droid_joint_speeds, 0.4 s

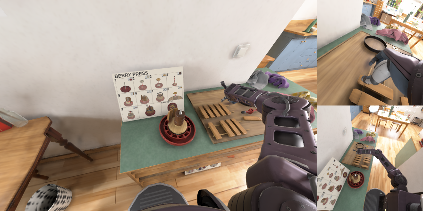R joints 84 59 -117 53 60 -46 118, 557 -575 863, 38 1 -93, 0 -100 -1, 23, tips 13 15 104, 12 64 105, 5 37 62, -8 34 56, -17 33 50. Torso joints 658. Base. Camera 129 -19 1379, 67 -13 -74, -19 -98 0

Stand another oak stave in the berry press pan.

[-0.23, -0.20, 0.04, -0.26, -0.01, 0.13, 0.10, 0.72, 0.000, 0.000, 0.000, 0.000, 0.000, 0.000, 0.000, 0.000, 0.000, 0.000, 0.000, 0.000, 0.000, 0.000, 0.000, 0.000, 0.000, 0.000, 0.000]
